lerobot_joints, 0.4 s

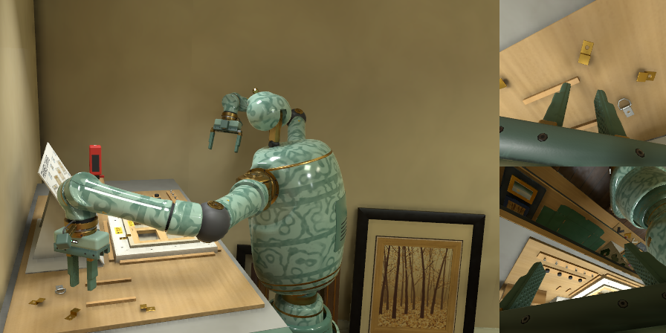R joints -5 116 38 101 -77 108 83, 450 -331 1082, 0 39 -92, -100 0 0, 110. L joints 103 96 -72 71 -143 132 18, 347 701 950, 0 -1 -100, 100 4 0, 34. Torso joints 201. Base. Camera -301 1479 1450, 32 -92 -22, -94 -34 5
{"right_j1.pos": -5.4, "right_j2.pos": 116.0, "right_j3.pos": 38.0, "right_j4.pos": 101.1, "right_j5.pos": -76.8, "right_j6.pos": 107.8, "right_j7.pos": 83.3, "right_grip.pos": 100, "left_j1.pos": 102.8, "left_j2.pos": 95.9, "left_j3.pos": -72.4, "left_j4.pos": 70.7, "left_j5.pos": -143.1, "left_j6.pos": 132.5, "left_j7.pos": 18.2, "left_grip.pos": 31, "t1.pos": 201.4, "forward.pos": 0.0, "left.pos": 0.0, "turn_left.pos": 0.0}

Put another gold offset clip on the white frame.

{"right_j1.pos": -5.4, "right_j2.pos": 116.0, "right_j3.pos": 38.0, "right_j4.pos": 101.1, "right_j5.pos": -76.8, "right_j6.pos": 107.9, "right_j7.pos": 83.2, "right_grip.pos": 100, "left_j1.pos": 101.1, "left_j2.pos": 91.0, "left_j3.pos": -69.1, "left_j4.pos": 53.7, "left_j5.pos": -147.7, "left_j6.pos": 130.4, "left_j7.pos": 6.7, "left_grip.pos": 31, "t1.pos": 201.4, "forward.pos": 0.0, "left.pos": 0.0, "turn_left.pos": 0.0}
